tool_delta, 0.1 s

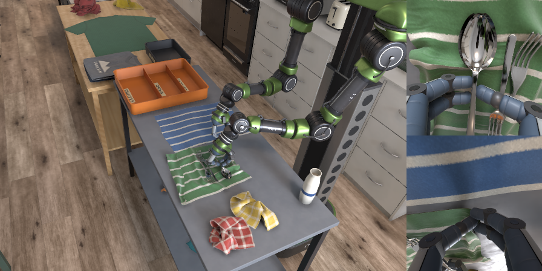R 149 1058 1197, 14 94 -31, 94 -3 35, 0, tips 0 -3 142, 12 3 144, -12 5 144. L 129 1062 1026, 0 100 0, -90 0 -43, 2, tips 0 9 128, 12 -10 131, -12 -10 130. Base. Camera 1083, 4 65 76, 100 -5 0

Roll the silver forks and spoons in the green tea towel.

R500500500t500517489i500486492m500486492 L494507499500500500498t500497498i500503498m500503499 B500500500
